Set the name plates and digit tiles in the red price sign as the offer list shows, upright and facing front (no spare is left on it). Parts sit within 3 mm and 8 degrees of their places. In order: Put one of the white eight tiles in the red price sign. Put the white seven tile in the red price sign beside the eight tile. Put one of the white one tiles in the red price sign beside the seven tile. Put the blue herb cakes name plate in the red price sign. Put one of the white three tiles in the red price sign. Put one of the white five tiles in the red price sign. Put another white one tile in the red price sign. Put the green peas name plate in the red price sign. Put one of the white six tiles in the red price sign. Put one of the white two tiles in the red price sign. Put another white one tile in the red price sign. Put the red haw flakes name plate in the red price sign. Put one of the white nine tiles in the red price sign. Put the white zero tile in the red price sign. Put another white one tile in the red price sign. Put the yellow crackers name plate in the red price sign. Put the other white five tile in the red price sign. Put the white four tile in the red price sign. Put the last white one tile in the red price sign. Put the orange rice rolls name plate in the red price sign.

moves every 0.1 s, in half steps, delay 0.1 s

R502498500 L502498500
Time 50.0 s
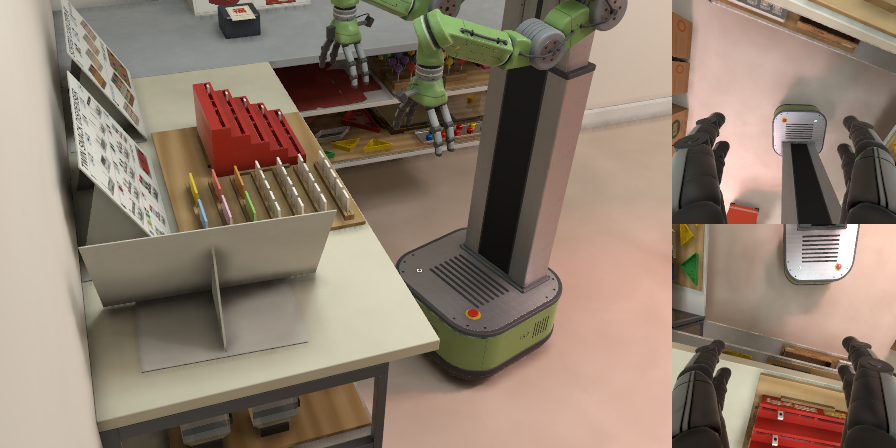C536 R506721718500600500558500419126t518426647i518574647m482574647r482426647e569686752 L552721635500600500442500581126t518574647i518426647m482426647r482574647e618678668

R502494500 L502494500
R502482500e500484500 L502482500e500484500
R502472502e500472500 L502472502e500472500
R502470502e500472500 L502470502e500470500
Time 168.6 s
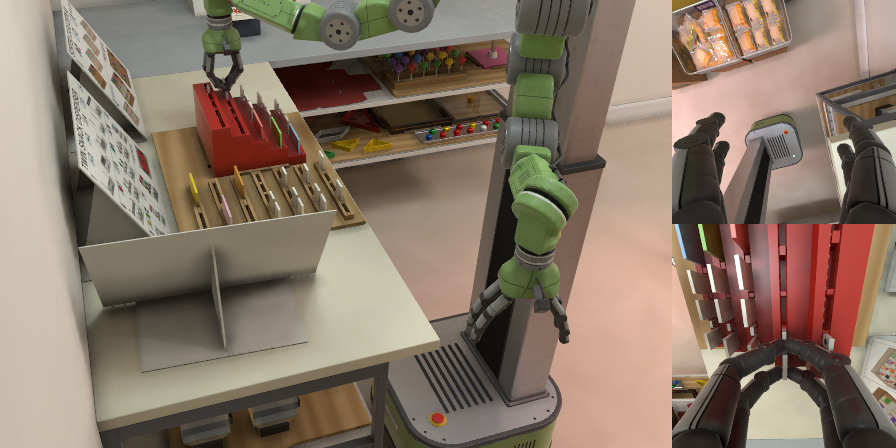C536 R431715687500600500406500467000t518496646i518507646m482508646r482492646e505669672 L578725481500600500400500500126t518574647i518426647m482426647r482574647e591679555

Rt500489500i500508500m500507500r500493500
Rt500490501i500509501m500508501r500492501
Rm500508501r500492501
Rm500504501r500496501
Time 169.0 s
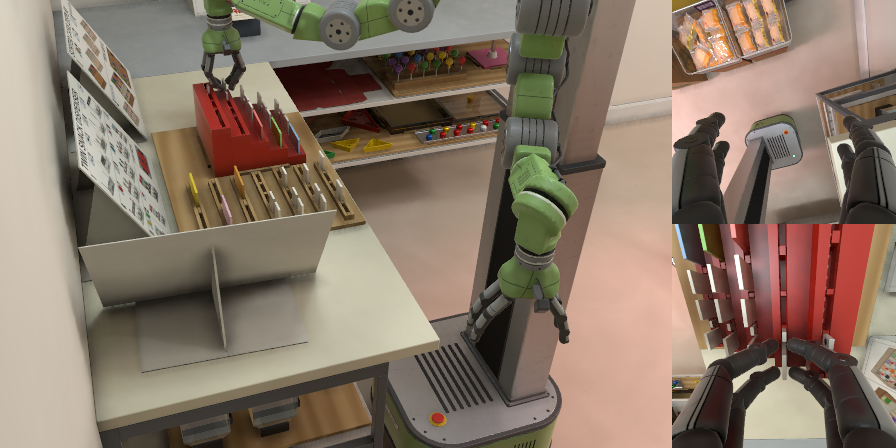C536 R431715687500600500406500467009t518487646i518512646m482513646r482488646e505669672 L578725481500600500400500500126t518574647i518426647m482426647r482574647e591679555

Rt500499500i500502500m500501500
hold
R502490500
R502480498
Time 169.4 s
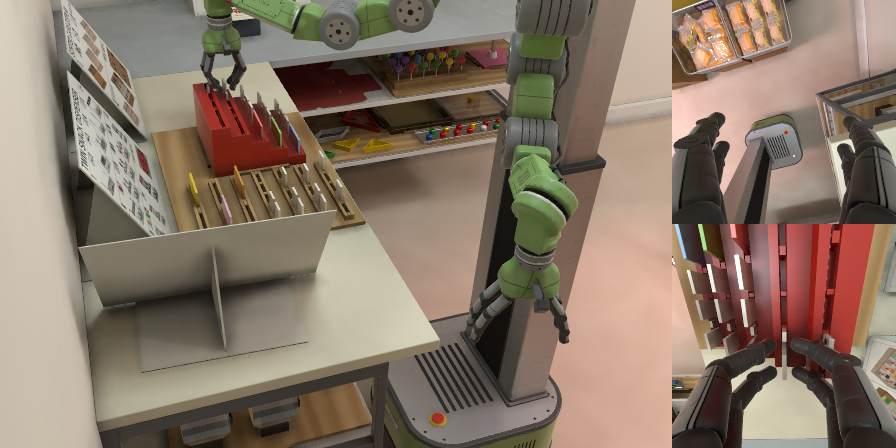C536 R431715687500600500406500467015t518484647i518516646m482516647r482484647e505669672 L578725481500600500400500500126t518574647i518426647m482426647r482574647e591679555

R507470489
R513466475
R523472450
R532484425
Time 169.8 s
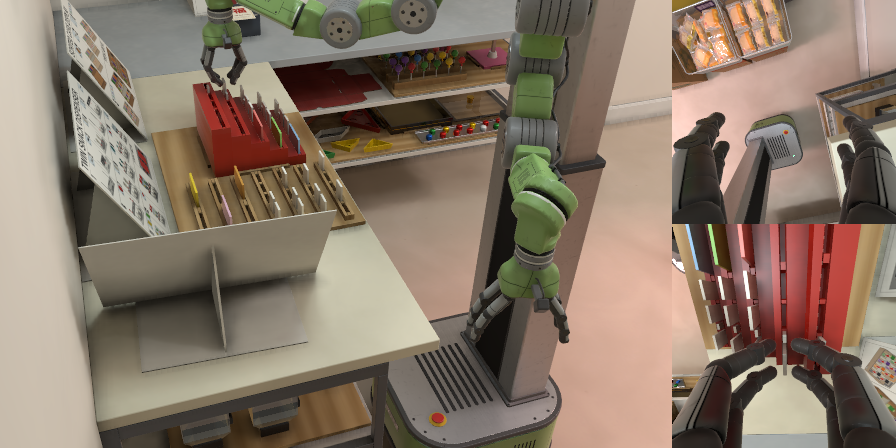C536 R432710684500600500406500467016t518484647i518516646m482516647r482484647e505668671 L578725481500600500400500500126t518574647i518426647m482426647r482574647e591679555

R538496405
R540504400
R543510396
R543512396
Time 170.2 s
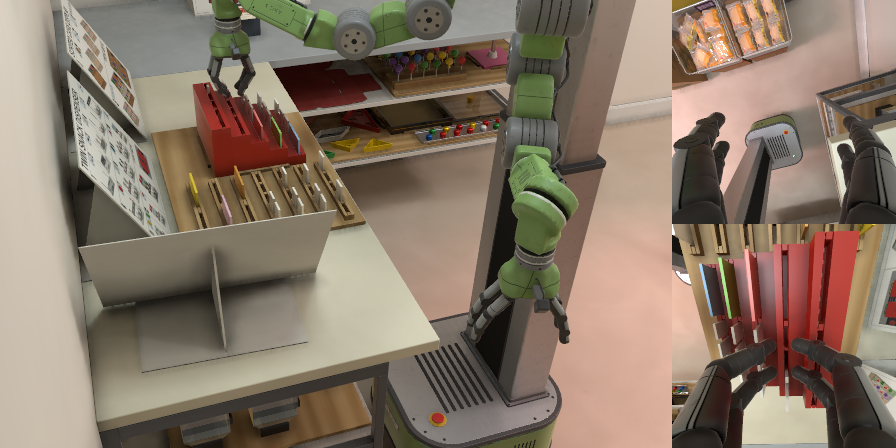C536 R438709667499600500406500467016t518484647i518516646m482516647r482484647e512671663 L578725481500600500400500500126t518574647i518426647m482426647r482574647e591679555

R542512398
R542510398
R542512398
R542514398
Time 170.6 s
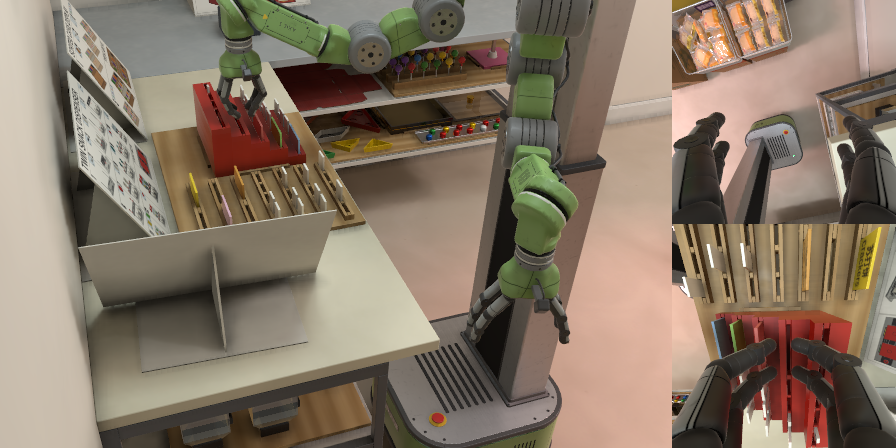C536 R448712643500600500406500467016t518484647i518516646m482516647r482484647e519675655 L578725481500600500400500500126t518574647i518426647m482426647r482574647e591679555

R540520400
R540524402
R540530402
R540532404
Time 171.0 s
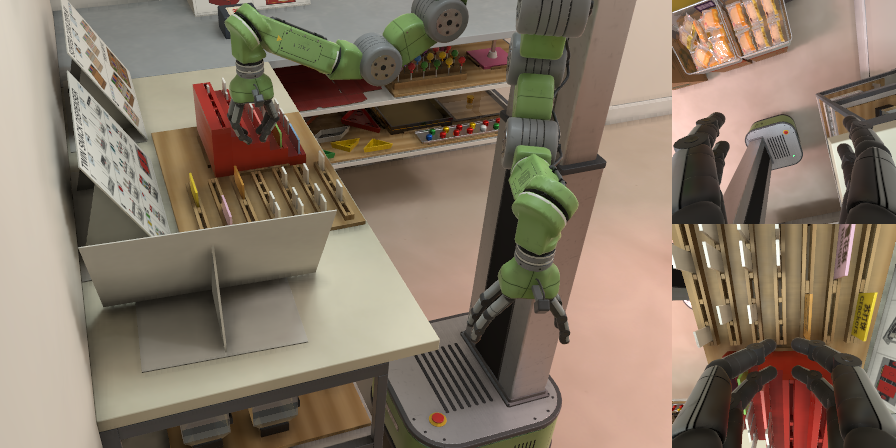C536 R456716622500600501405500467016t518484647i518516646m482516647r482484647e523680648 L578725481500600500400500500126t518574647i518426647m482426647r482574647e591679555

R540536404
R540536404
R540534405
R537534407
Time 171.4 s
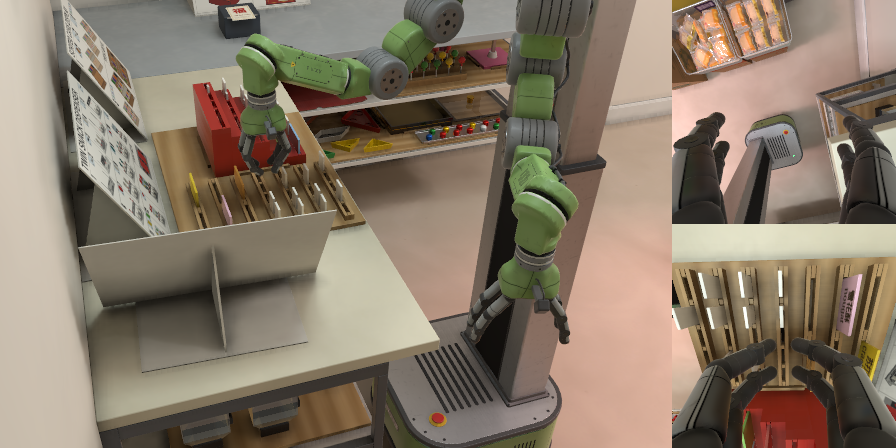C536 R463723604500600501406500467016t518484647i518516646m482516647r482484647e526684640 L578725481500600500400500500126t518574647i518426647m482426647r482574647e591679555

R534536417498502502500
R529538431
R518540458
R510538479
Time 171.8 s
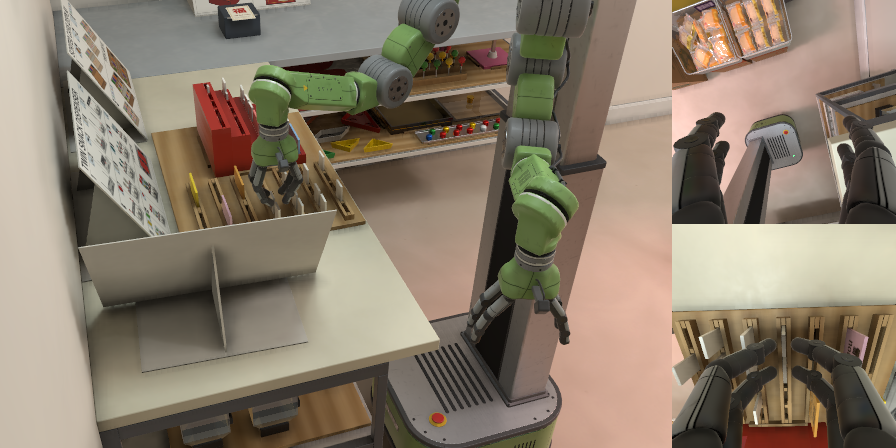C536 R470732584500600501405500468016t518484647i518516646m482516647r482484647e528686633 L578725480500600500400500500126t518574647i518426647m482426647r482574647e591679555

R504530496
R502520502
R500510504
hold
